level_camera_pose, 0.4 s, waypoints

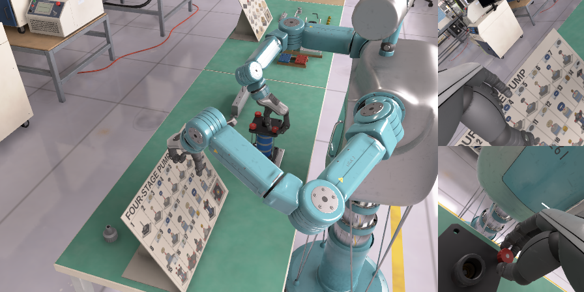R 199 793 1116, -1 100 0, 91 1 -41, 17, tips 14 30 124, 25 62 126, 6 62 125. L -81 675 782, 9 99 11, 79 0 -61, 44, tips 15 -6 124, 15 -87 125, 6 -44 74. Base. Camera 1783, 0 62 79, 100 0 0
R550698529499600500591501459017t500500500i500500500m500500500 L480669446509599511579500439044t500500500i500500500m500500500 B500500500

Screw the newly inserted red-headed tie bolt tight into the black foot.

R550698529500600500521500402002t504517495i498490497m500493498 L480669445509599511579500439044
